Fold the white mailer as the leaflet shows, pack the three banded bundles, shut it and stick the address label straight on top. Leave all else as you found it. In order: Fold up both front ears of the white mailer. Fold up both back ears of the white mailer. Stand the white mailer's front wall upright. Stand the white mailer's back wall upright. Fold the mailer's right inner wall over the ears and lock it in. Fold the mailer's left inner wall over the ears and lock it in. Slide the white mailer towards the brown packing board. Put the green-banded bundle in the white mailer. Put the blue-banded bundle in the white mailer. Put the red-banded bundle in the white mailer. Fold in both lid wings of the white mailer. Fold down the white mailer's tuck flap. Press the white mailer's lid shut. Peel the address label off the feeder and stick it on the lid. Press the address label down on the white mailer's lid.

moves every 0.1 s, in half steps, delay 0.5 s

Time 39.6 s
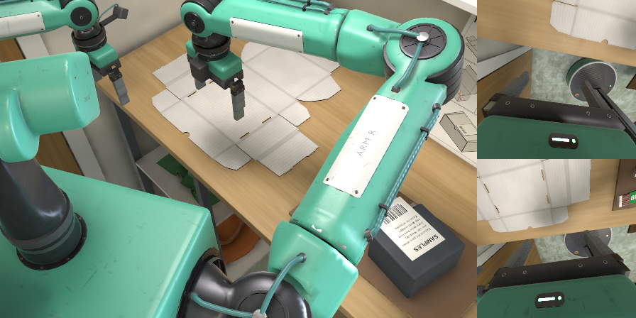C550 R474685443498600503565503424110e553624389 L410700476503600498565496424110e324633438

hold
hold
R505504497500500500476 L507498500500500500481
R523532499500502500500 L538498518500502500500
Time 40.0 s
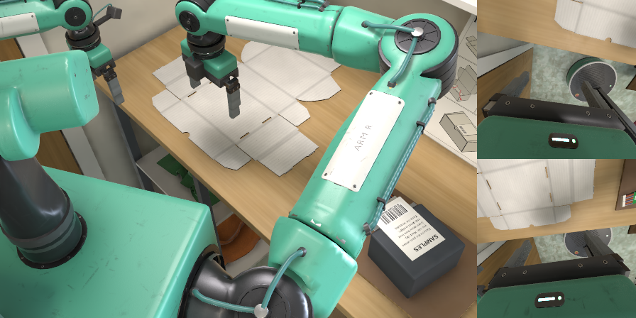C550 R473685444498600503566504425110e552624390 L408700476503600498566497425110e323633437

R544560505500504500465 L569498536500502500469
R560568518 L585498547501502502500
R562556526500502500500 L582496549501504502500e591494541
R537532516 L577496552e593498537
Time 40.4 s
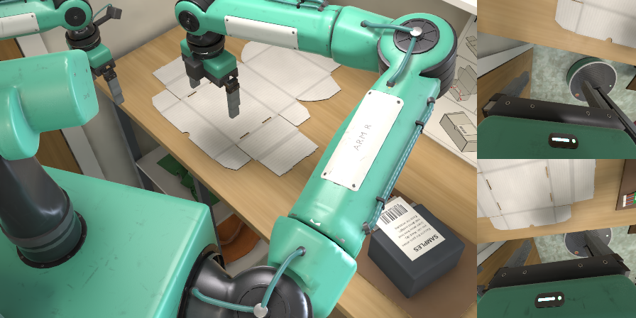C550 R473685444498600503566503425110e551624390 L408700476503600498566496425110e323633437

R509506503 L574496555e589502530
L573498557e595508529
R501498497 L568498553e589512523
L542498532e559508514
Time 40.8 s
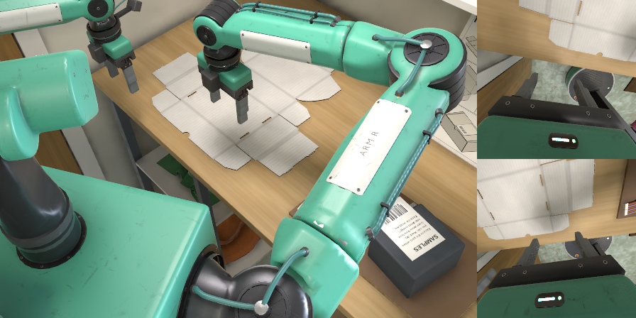C550 R481696446498600502565503424075e556630389 L420700483502600497565497424075e336632444

L514498510
hold
hold
L501496497
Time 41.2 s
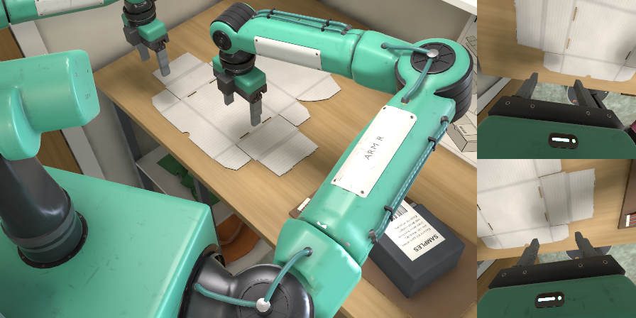C550 R486700449498600502565503424075e558633388 L437700496502600497564496424075e356632451

hold
R496516493501500502500 L497514495499500498500
R486544485502500503500 L485544488
R480564480504500502500e497530509 L479566485499500498500
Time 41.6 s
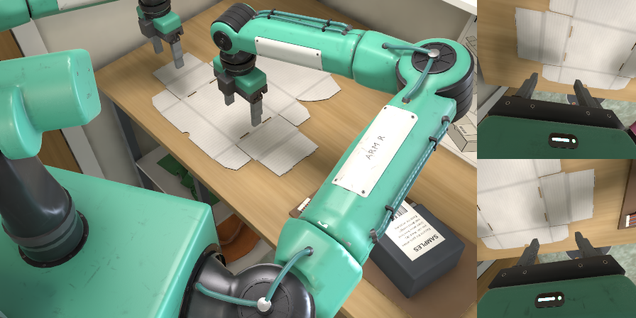C550 R486700449498600503565503424075e558633388 L443700500502600497564497424075e363633452

R479570478504500502500e495532510 L477572486496500498500
R480570480e497538509 L479570485496500498500
R480572477502500503500e497542509 L477570484498500497500
R485560484e495534508 L484560487
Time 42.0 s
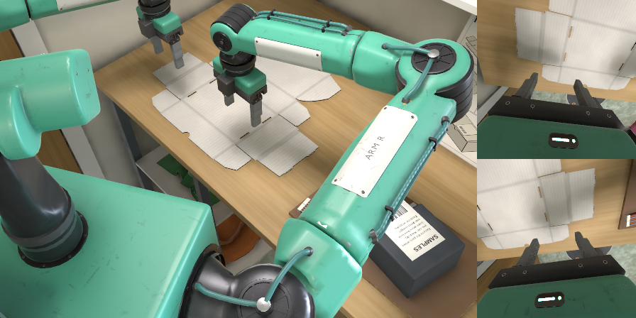C550 R485702448498600503565504424075e558634388 L442701500503600497564496424075e362633452

R492546491503500501500e493524507 L493546493
R496530498e494520506 L503530493
R497514502 L506514494
R494506506 L508504490500500500500
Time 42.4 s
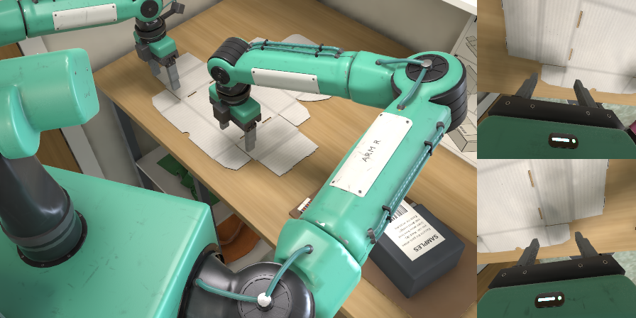C550 R481717444496600505565506424075e558641390 L438717497504600495564494424075e357641453

R491502508 L509502485
R489502512 L510500486
R492498510 L507498488
R491494508501500502500 L507494488500500500500
